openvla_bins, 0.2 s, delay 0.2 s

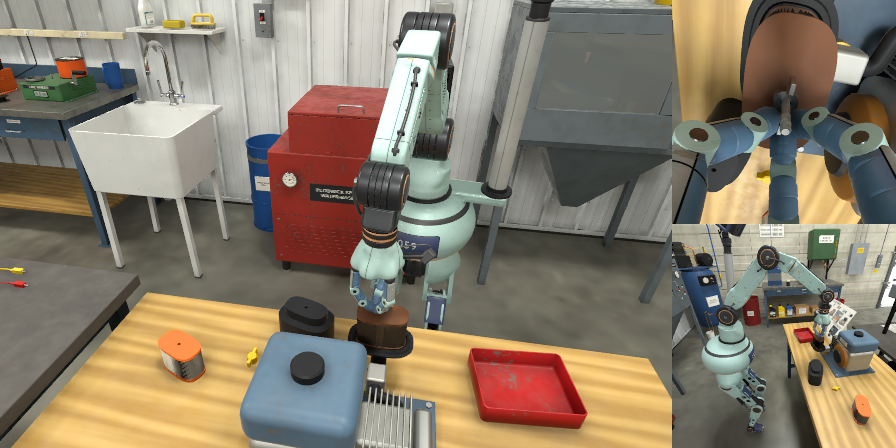R 74 154 802, -1 85 52, -50 45 -74, 0, tips 0 -11 147, 6 3 146, -6 3 146. Base. Camera 740, 1 -86 -51

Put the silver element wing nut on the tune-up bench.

132 129 123 129 52 83 0 128 128 128 128 128 128 128 128 128 128 128 128
